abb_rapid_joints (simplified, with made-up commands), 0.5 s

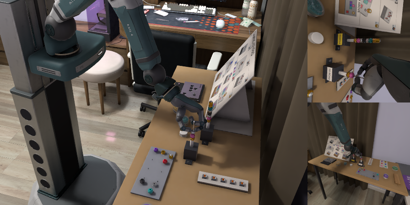R joints 10 40 114 -30 -59, 657 -125 112, 38 -59 -71, 84 55 0, 3, tips 17 33 106, 18 58 108, 7 43 68. Torso joints 708. Camera 866 -936 828, -33 74 -58, 91 41 1
MoveAbsJ [9.8,40.5,114.1,-29.9,-58.5], v10, fine, tool0;
g_MoveTo 2.7;
Set_thumb [17.5,33.3,105.9];
Set_index [18.3,58.5,107.8];
Set_middle [6.7,43.4,68.2];
Set_torso [708.3];

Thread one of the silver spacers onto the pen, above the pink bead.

MoveAbsJ [9.7,41.3,114.0,-30.7,-58.5], v20, fine, tool0;
g_MoveTo 1.3;
Set_thumb [17.4,34.2,105.0];
Set_index [18.2,57.5,107.3];
Set_middle [6.7,43.4,68.4];
